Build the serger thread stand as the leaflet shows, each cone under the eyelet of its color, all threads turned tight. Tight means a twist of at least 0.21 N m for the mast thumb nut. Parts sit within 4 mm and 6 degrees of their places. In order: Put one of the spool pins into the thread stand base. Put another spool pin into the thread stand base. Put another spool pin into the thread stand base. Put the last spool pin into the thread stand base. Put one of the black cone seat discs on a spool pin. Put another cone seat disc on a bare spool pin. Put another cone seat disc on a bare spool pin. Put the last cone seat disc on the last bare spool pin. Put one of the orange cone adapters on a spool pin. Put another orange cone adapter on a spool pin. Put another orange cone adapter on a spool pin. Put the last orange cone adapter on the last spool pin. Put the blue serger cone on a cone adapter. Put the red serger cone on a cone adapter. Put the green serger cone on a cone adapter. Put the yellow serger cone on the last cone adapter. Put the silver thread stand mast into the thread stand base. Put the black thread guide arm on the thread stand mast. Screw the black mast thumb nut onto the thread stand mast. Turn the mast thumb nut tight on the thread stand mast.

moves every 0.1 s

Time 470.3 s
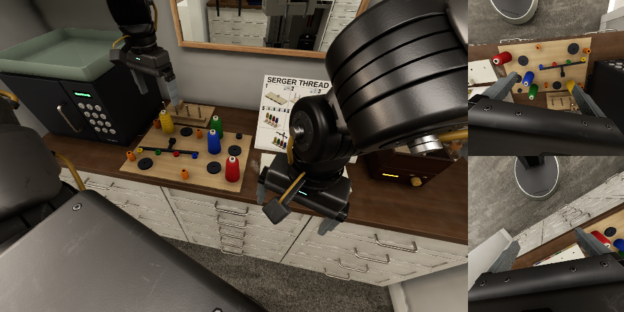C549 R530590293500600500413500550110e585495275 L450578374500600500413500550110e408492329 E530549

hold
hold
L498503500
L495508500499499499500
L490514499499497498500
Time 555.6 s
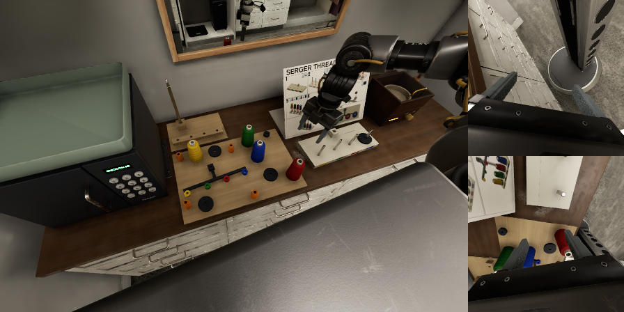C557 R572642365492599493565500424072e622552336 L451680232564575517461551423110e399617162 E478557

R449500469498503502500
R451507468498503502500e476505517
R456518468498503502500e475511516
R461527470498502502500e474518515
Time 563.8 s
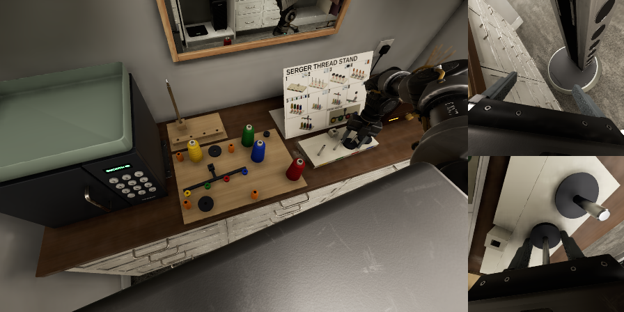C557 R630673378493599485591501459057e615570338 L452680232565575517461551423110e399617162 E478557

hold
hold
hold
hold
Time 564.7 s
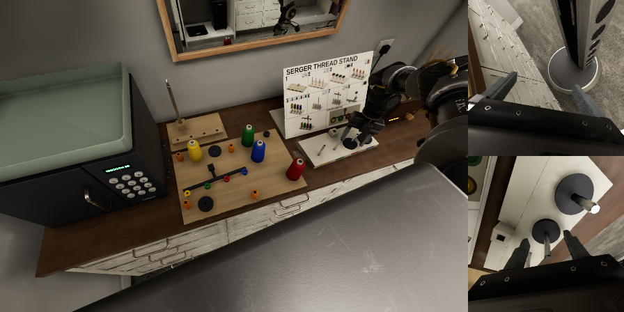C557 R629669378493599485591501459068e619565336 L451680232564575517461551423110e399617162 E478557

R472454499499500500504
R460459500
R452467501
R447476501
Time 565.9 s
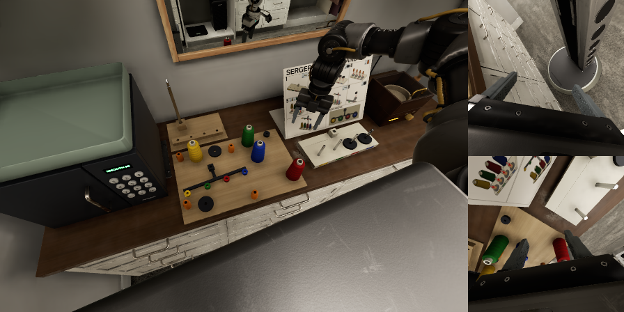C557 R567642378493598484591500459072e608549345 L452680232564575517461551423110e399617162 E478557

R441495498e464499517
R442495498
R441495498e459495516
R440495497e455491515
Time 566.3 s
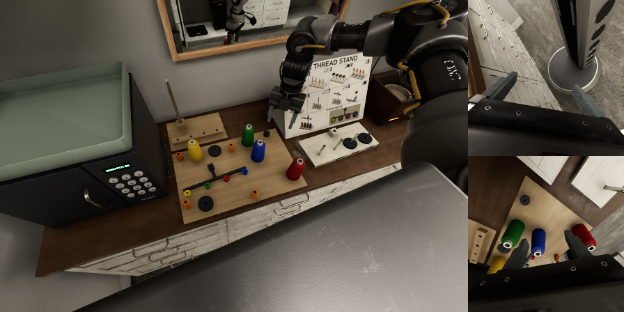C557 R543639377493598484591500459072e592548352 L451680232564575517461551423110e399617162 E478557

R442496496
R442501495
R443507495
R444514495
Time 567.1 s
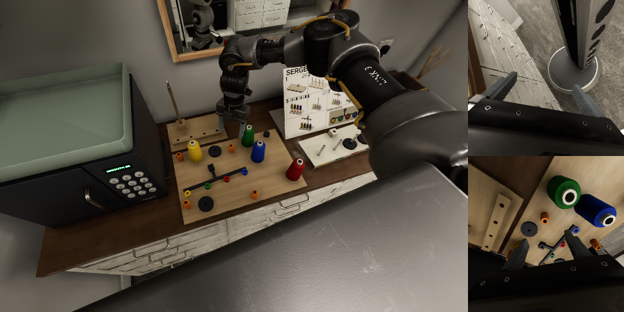C557 R500649373493598484591500459072e552557357 L452680232564575517461551423110e399617162 E478557

R471527496
R485516498
R495506500
hold
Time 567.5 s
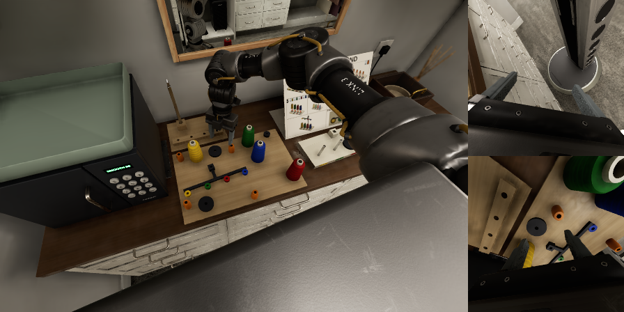C557 R490658372493598484591500459072e543562355 L452680232565575517461551423110e399617162 E478557

R501500500
hold
R495504499
R488512498
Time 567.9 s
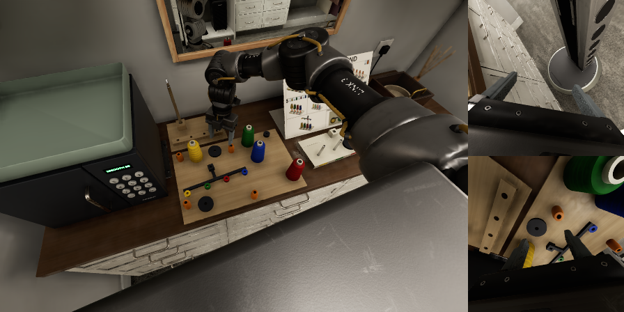C557 R490659372493598484591500459072e542563354 L451680232564575517461551423110e399617162 E478557

R483522496
R482529496
R485531498
R491528499
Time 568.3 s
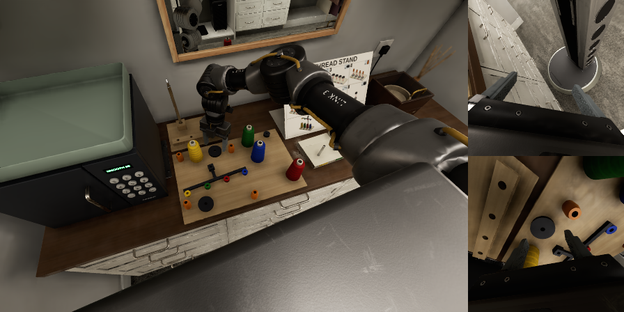C557 R484668371493598484591500459072e532571350 L452680232564575517461551423110e399617162 E478557

R496523500
R500519500
R500512500
R501506500
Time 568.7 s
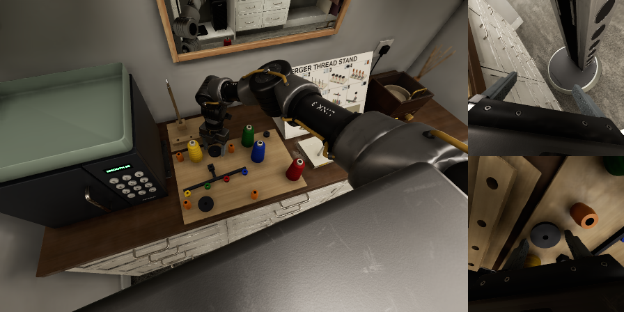C557 R482677370493598484591500459072e527577347 L451680232564575517461551423110e399617162 E478557

hold
R500500500
R500499500500500500460
R500499500500500500460
R500500500500500500460
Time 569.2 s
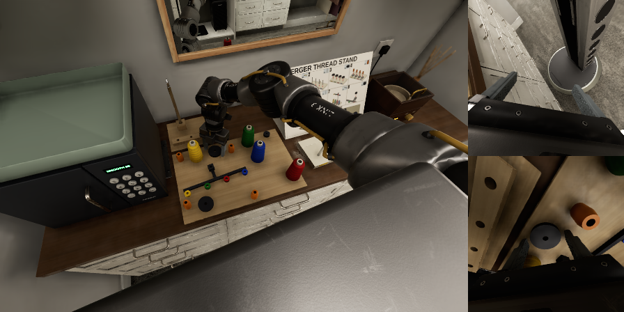C557 R482677370493598484591500459072e527577347 L452680232565575517461551423110e399617162 E478557

R500500500
R500500500500500500460
R500500500500500500490
R500500500500500500490
R500500500500500500490
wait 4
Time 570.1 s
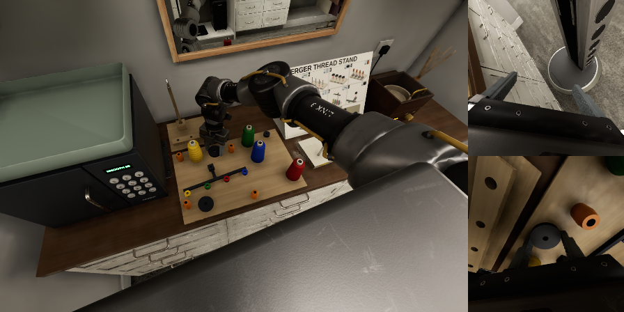C557 R482677370493598484591500459057e527577347 L452680232565575517461551423110e399617162 E478557

R502487500
R506473499500499500500
R514460499e530467519
R523455497500498500500
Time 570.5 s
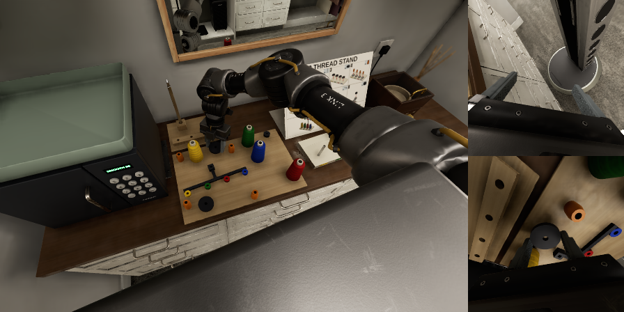C557 R484668370493599484591500460057e534569351 L452680232565574517461551423110e399617162 E478557

R531454497500498500500
R536456497499498500500
R540460498499498500500
R543464498499498500500
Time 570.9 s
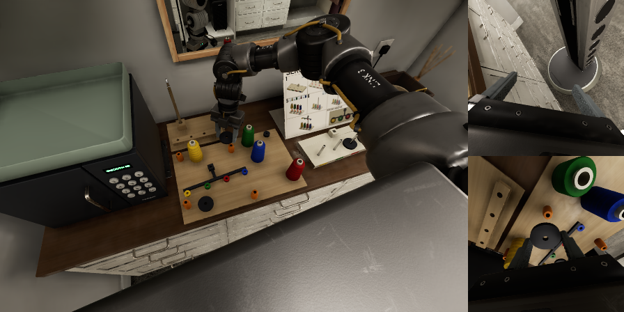C557 R498650369493599485593501462057e553556357 L451680232565575517461551423110e399617162 E478557

R547469498499497500500
R550474498499497499500
R553480499499497499500
R554486500499497500500e548486493
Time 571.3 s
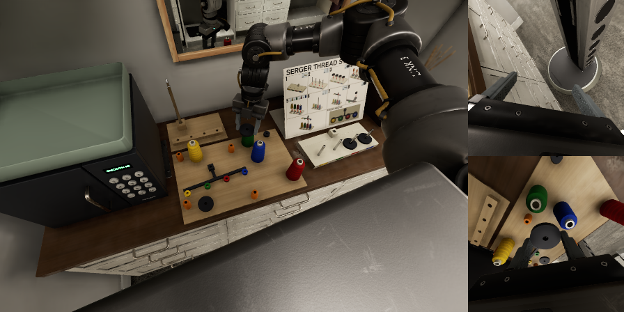C557 R518639369494599484594500466057e574548357 L451680232565575517461551423110e399617162 E478557

R555492501499497500500e547489491
R555496501500497500500e544493488
R556500501500497499500
R557503501500497499500
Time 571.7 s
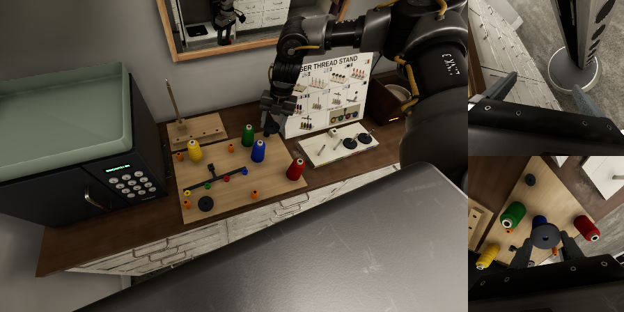C557 R537637369494599484595501470057e593545352 L452680232565575517461551423110e399617162 E478557

R555505501500497500500
R555507501500497500500
R555508501500497500500
R555509502500497500500
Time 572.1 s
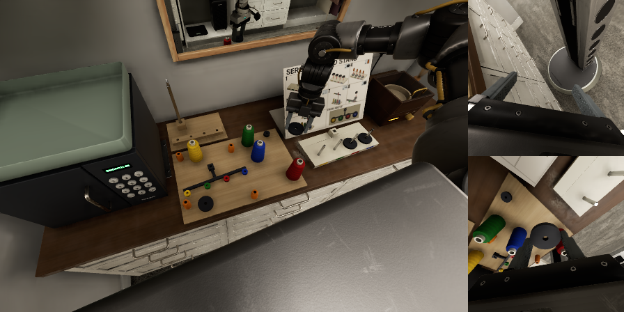C557 R563639370495598483597501474057e608546345 L451680232564575517461551423110e399617162 E478557

R555511502500497499500e529501484
R554513501500497499500e525503484
R554513501500497500500e524502484
R555514501500497500500
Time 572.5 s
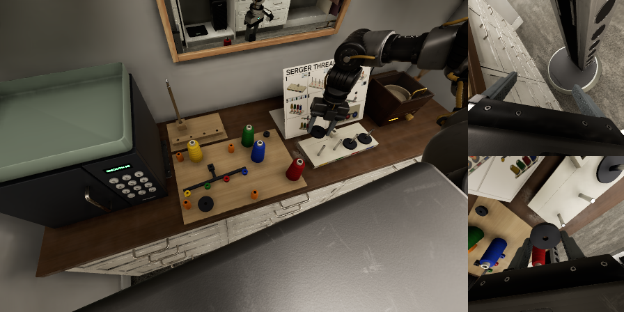C557 R586645370496598483598500479057e619548338 L452680232565575517461551423110e399617162 E478557

R553514502501497500500
R553516500500497499500
R545514500500497499500
R535511501
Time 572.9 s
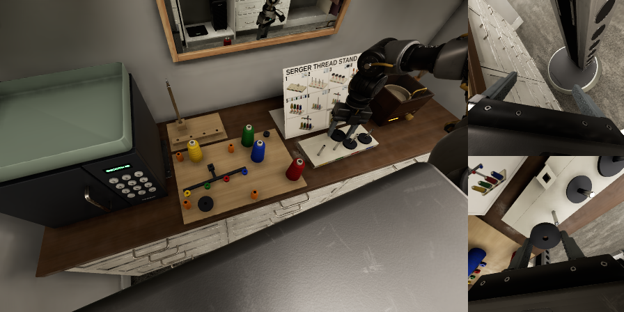C557 R606651370497598483599500483057e625550333 L451680232564575517461551423110e399617162 E478557

R520507501
R507502500500499500500
hold
hold
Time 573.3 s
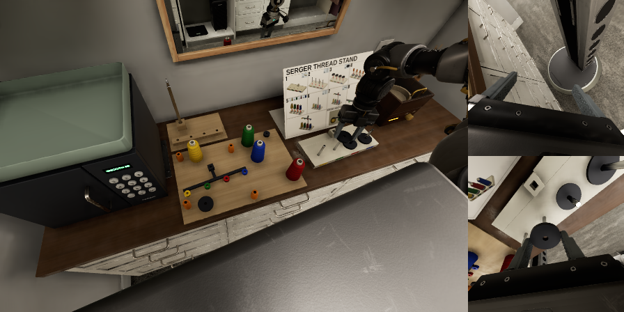C557 R611652371497598483599500484057e626551332 L451680232564575517461551423110e399617162 E478557

hold
R500507501
R500513501
R500515500
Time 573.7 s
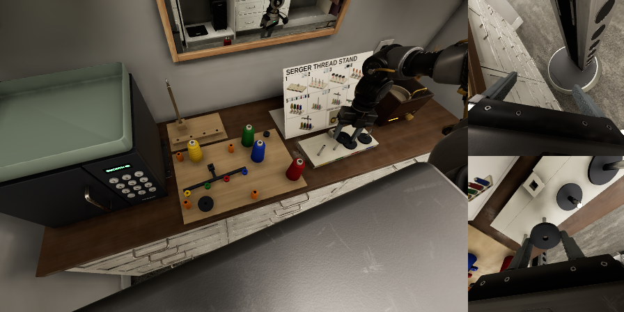C557 R611654371497598482599500484057e625552333 L451680232564575517461551423110e399617162 E478557

R499511500
R499506500
R500502500
hold
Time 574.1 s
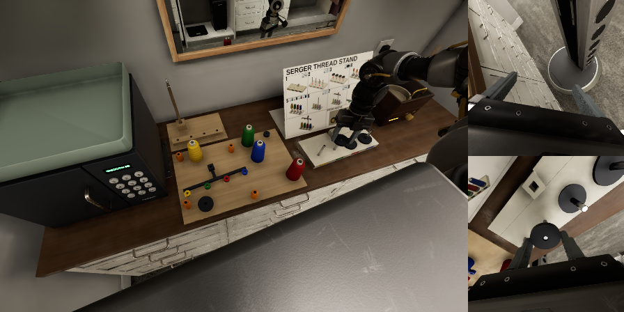C557 R611658371497598483599500484057e624554334 L451680232564575517461551423110e399617162 E478557

hold
hold
R500511500
R500522499
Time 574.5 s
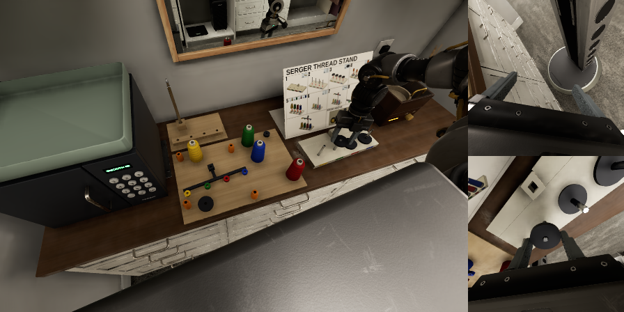C557 R611661371497598482599500484057e624555334 L451680232564575517461551423110e399617162 E478557

R499530500
R500531501
R500526500
R500518499
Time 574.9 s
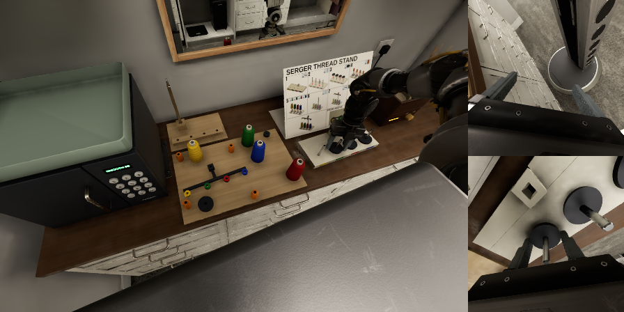C557 R611672370497598482599500484057e620562336 L451680232564575517461551423110e399617162 E478557

R500508499
R500502500
hold
hold
R500501500500500500511
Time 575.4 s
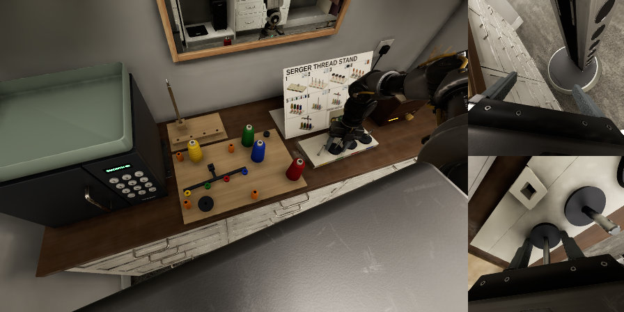C557 R611673371497598482599500484057e619563337 L452680232565575517461551423110e399617162 E478557

hold
hold
hold
hold
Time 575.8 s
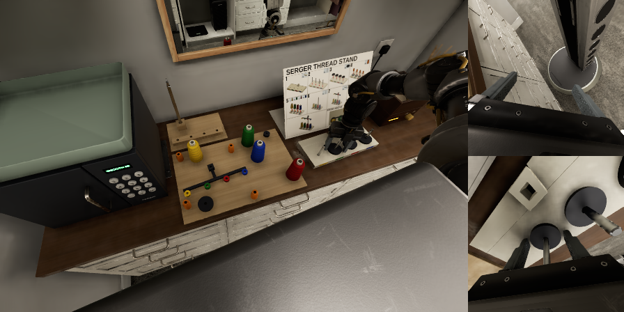C557 R611674371497598482599500484068e619563337 L451680232564575517461551423110e399617162 E478557

hold
hold
R499484500
R496468499
R486457498501501500500
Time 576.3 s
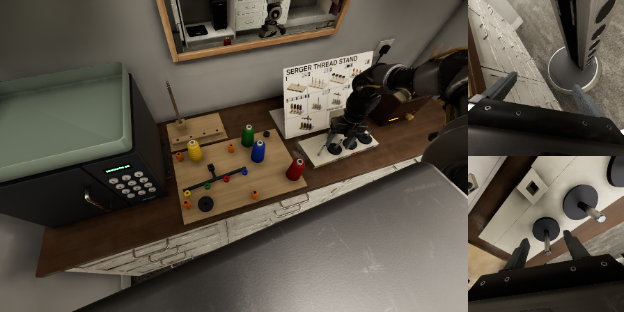C557 R611668370497598483599500484068e621559335 L451680232564575517461551423110e399617162 E478557

R476455495501501500504
R466458492501502500500
R458464491
R452472489500502499500
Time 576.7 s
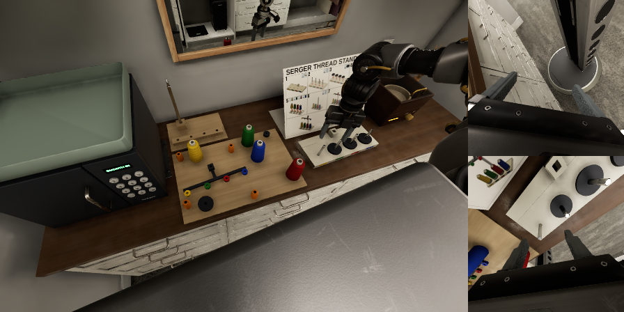C557 R596649368497599485598500482072e626551333 L451680232565575517461551423110e399617162 E478557

R450478489501502499500
R448483487501502500500
R447486485501502500500
R447489484501503500500
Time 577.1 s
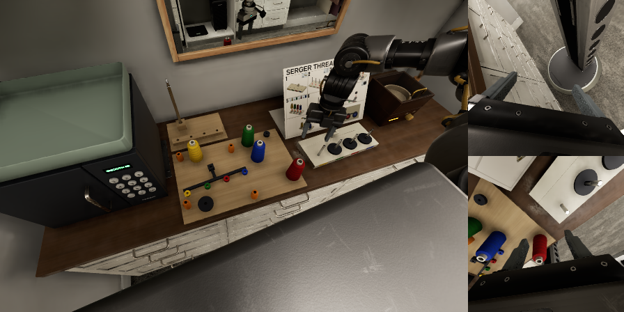C557 R575642362498599487598500479072e621549337 L451680232564575517461551423110e399617162 E478557

R447492483501503500500e476496518
R447496482501503500500e471496520
R447498480501502500500
R448500479501502500500
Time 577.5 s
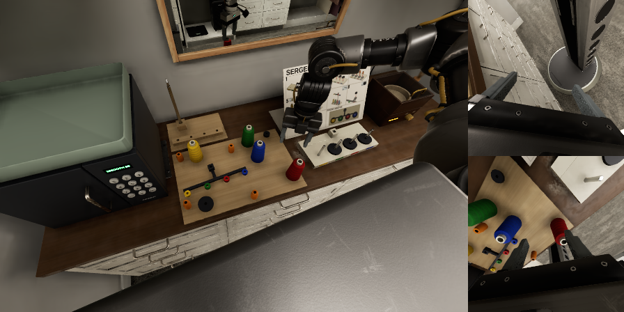C557 R553641354498599489597500475072e610548344 L452680232565575517461551423110e399617162 E478557

R449503477501503500500
R450505475501503500500
R451507474502503500500e454506518
R452510473502503500500
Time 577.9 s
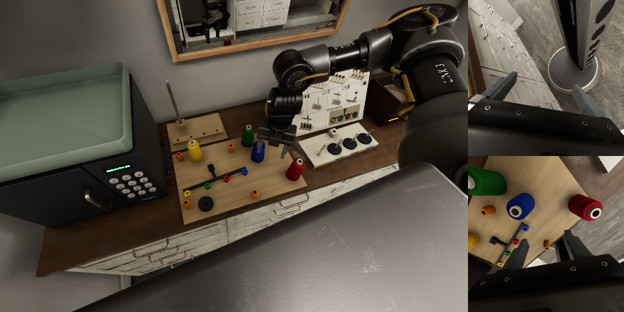C557 R535643346498600491596499471072e592551352 L451680232564575517461551423110e399617162 E478557

R453511473502503500500
R453513473501502500500
R453514473502502500500
R454516473502503500500
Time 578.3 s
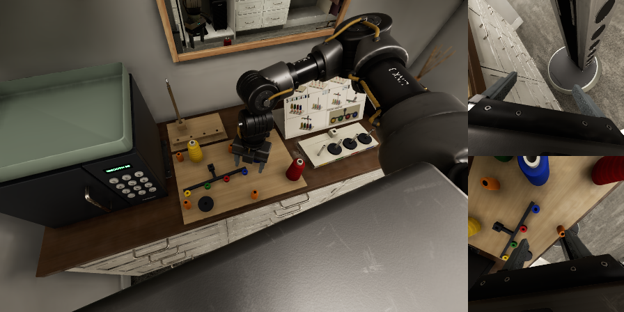C557 R513649333498600495595500467072e570557357 L451680232564575517461551423110e399617162 E478557

R454517473502503500500e438508500
R455519475502503499500e436504496
R455521475502503499500e437509491
R457523475502503499500
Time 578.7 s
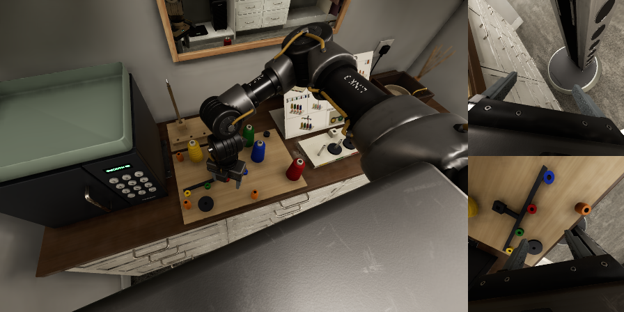C557 R495657323500600497593499463072e544561355 L452680232564575517461551423110e399617162 E478557

R459524475502503500500
R465524479
R473521484501502500500
R486512492
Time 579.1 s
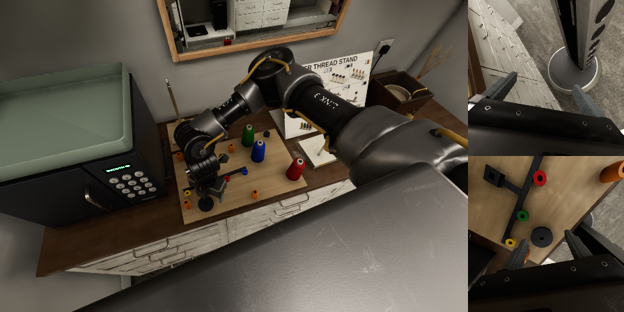C557 R482666315500600499592499460072e527570348 L452680232564575517461551423110e399617162 E478557

R495504497
hold
hold
hold
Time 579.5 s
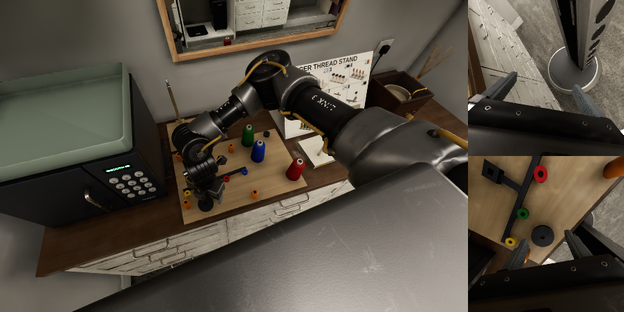C557 R481667315500600499592500460072e525571347 L451680232564575517461551423110e399617162 E478557

hold
R493507497
R488515494501501500500
R489520493
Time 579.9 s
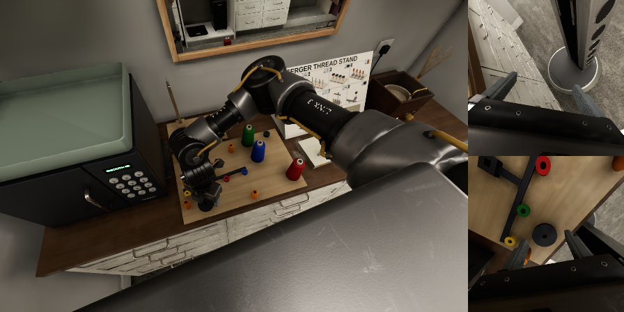C557 R478671313500600500591500459072e523573346 L451680232564575517461551423110e399617162 E478557

R493520495
R497517499
R500515500
hold
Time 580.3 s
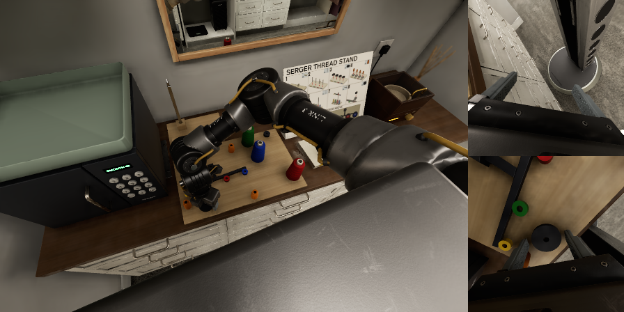C557 R477677312500600500591500459072e521579343 L452680232564575517461551423110e399617162 E478557

R501503500
hold
R500500499500500500460
R500500500500500500460
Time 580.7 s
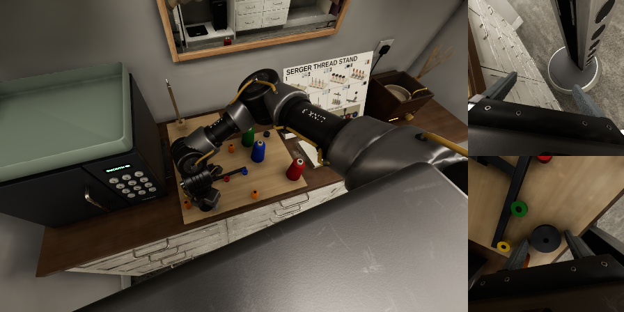C557 R477678312500600500591500459072e521579343 L452680232565575517461551423110e399617162 E478557

R500500500500500500460
R500500500500500500460
R500500500500500500490
R500500500500500500490
R500500500500500500490
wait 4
R503487502
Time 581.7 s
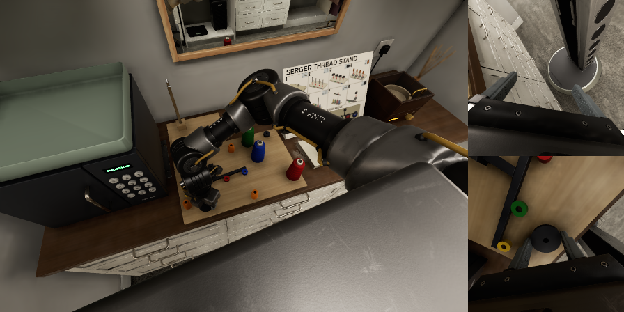C557 R477678312500600500591500459056e521579343 L452680232565575517461551423110e399617162 E478557

R509474505e506479510
R521467512e519472517
R533468519e533472521
R541470524e543472522
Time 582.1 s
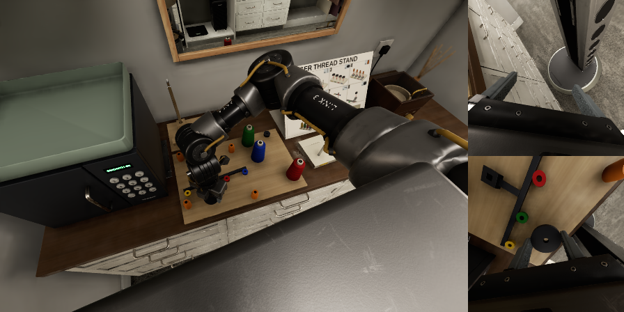C557 R485666317500600500591500459056e529570349 L452680232565574517461551423110e400617162 E478557

R544474526
R545477526
R544479526
R544480526
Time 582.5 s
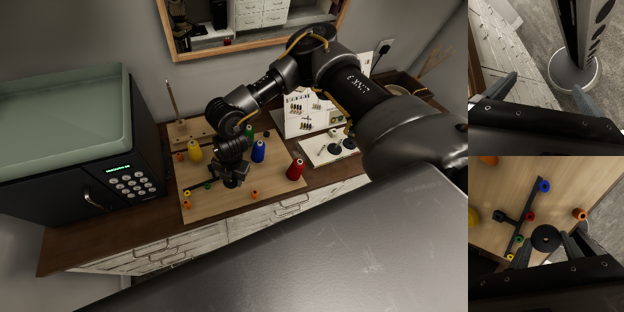C557 R503656327500600500591500459056e549560356 L451680232565575517461551423110e399617162 E478557

R546480527
R547480527
R547481527e555478497
R547481527
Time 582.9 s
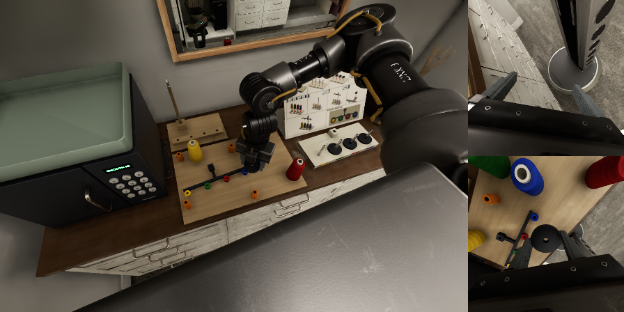C557 R521648338500600500591500459056e573552357 L451680232565575517461551423110e399617162 E478557

R546481527
R547485525
R549488525
R552493523
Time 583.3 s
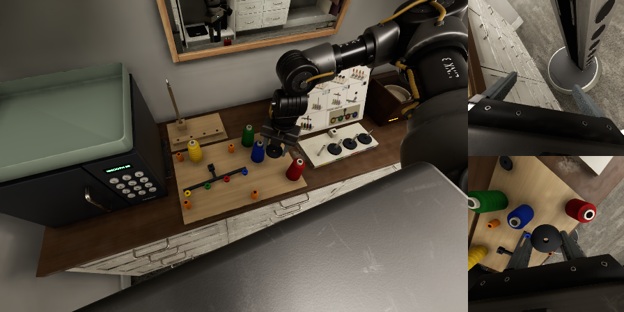C557 R538642348500600500591500459056e596547351 L452680232565575517461551423110e399617162 E478557

R553496522
R553502520e545498476
R553505519
R553509517
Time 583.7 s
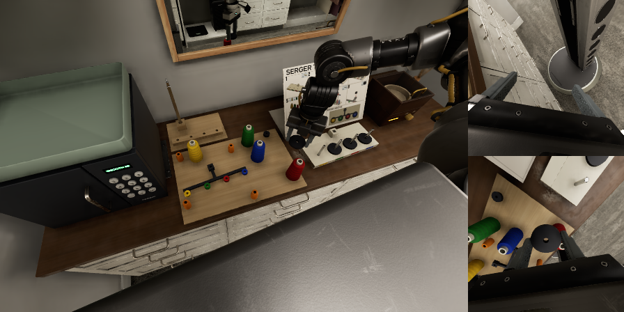C557 R563642358500600500591500459056e614546341 L451680232565575517461551423110e399617162 E478557

R552513515
R551517513
R550520512
R544520509
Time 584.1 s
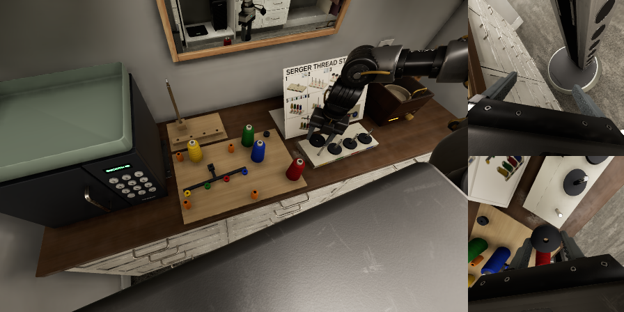C557 R583648363500600499591500459056e626550332 L451680232564575517461551423110e399617162 E478557

R535517506e513504487
R519510503
R506503501
hold
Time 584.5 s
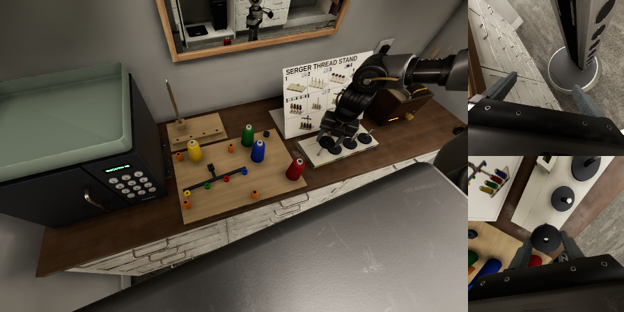C557 R593653365500600500591500459056e629551329 L451680232564575517461551423110e399617162 E478557

hold
hold
R500507500
R500513500
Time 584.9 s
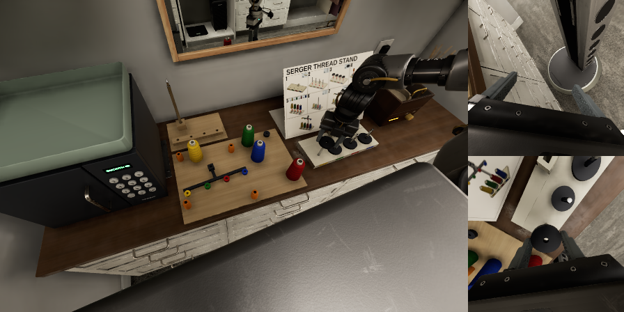C557 R593654365500600500591500459056e629551329 L451680232564575517461551423110e399617162 E478557

R500515500
R499512500
hold
R500502500
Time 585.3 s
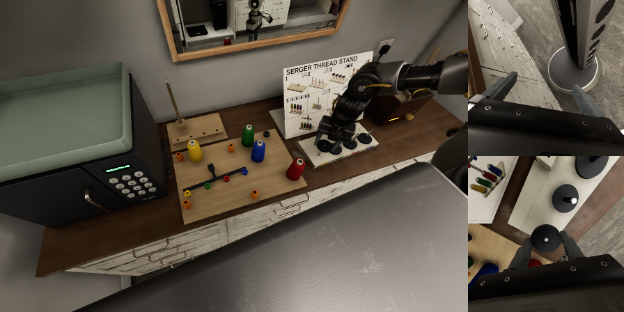C557 R593658365500600500591500459056e628553330 L452680232564575517461551423110e399617162 E478557

hold
hold
hold
R500511500
